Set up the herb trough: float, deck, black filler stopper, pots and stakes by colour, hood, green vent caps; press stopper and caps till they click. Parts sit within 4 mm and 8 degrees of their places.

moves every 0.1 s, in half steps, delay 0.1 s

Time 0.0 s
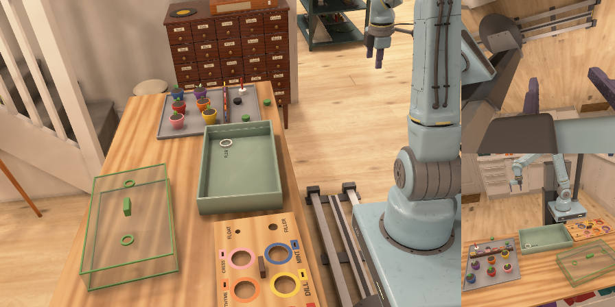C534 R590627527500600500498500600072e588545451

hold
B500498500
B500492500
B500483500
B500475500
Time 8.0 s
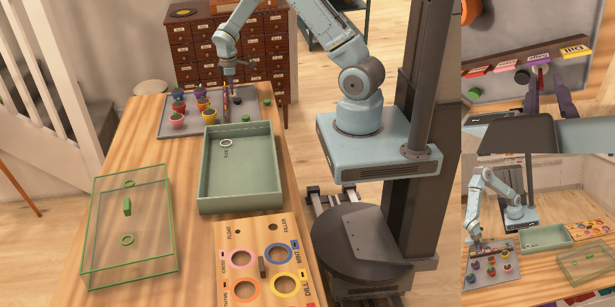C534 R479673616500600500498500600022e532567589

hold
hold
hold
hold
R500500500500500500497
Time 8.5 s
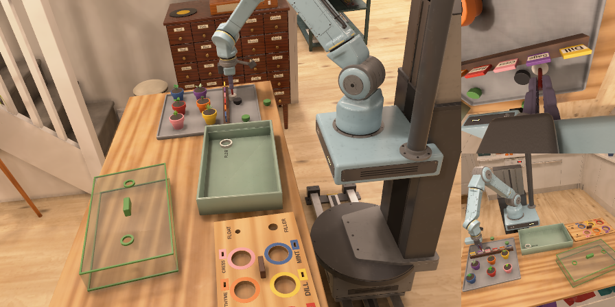C534 R479673616500600500498500600007e532567589

hold
hold
hold
hold
R500472500
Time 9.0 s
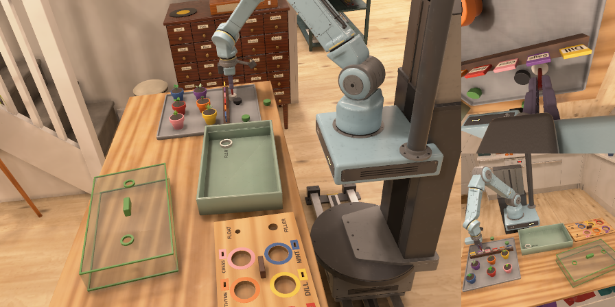C534 R479673616500600500498500600006e532567589

R501442498
R499418489
R495410474
R495430440
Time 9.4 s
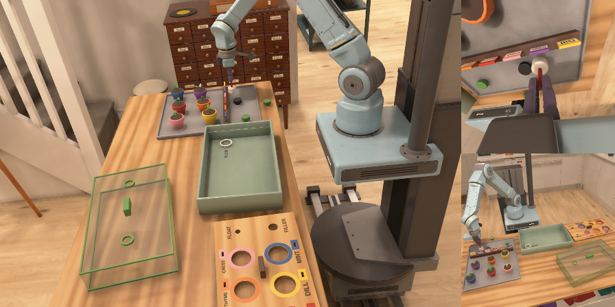C534 R479662615500600500499500600006e536562585

R493462412
R492490397
R491498391
R492502389
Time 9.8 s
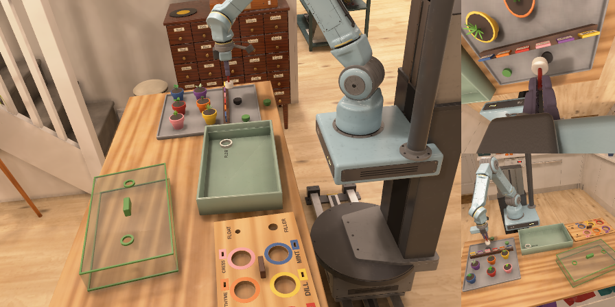C534 R478652595500600500499500600006e541555571

R489504390
R491504391
R491504393
R491504393500502500500
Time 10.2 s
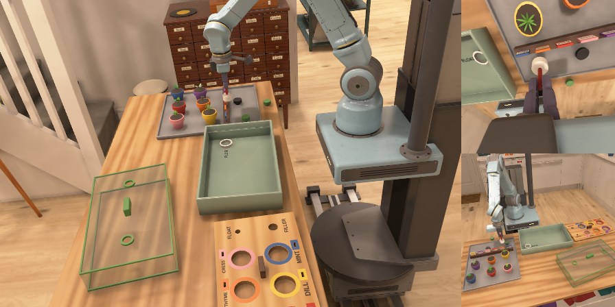C534 R476653573500600500498500600006e540553563

R491504393e491500466
R493504393
R493510393
R493532406
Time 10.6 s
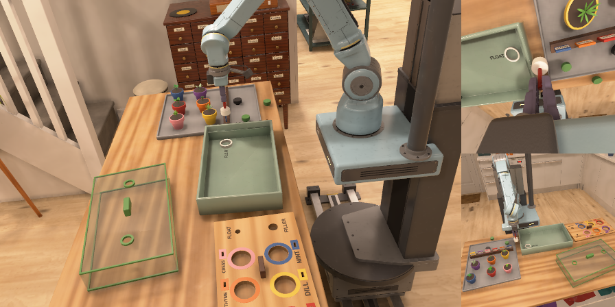C534 R474654550500600501500499600006e538553555

R494554425
R496556457
R499546483
R501528496
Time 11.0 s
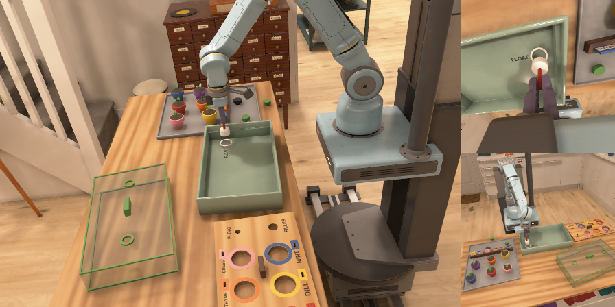C534 R473663533500600501499499600006e530557548

R501512498
R500504500
hold
hold
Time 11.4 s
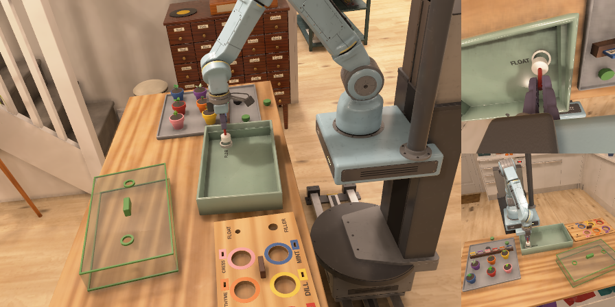C534 R473668532500600500499500600006e528559548

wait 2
R499502502
R499504504
R499508504
R499508504
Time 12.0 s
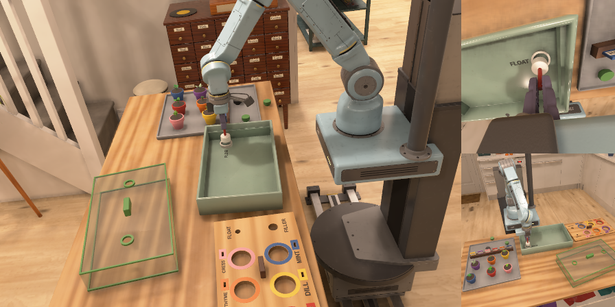C534 R472668533500600500499500600006e527559548

R499510502
R500510500
R500510500
R500510500
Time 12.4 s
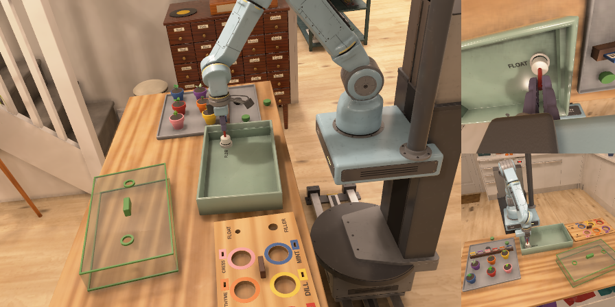C534 R472670533500600500499500600006e526560548

R500510500
R500510500
R500506500
R500502500
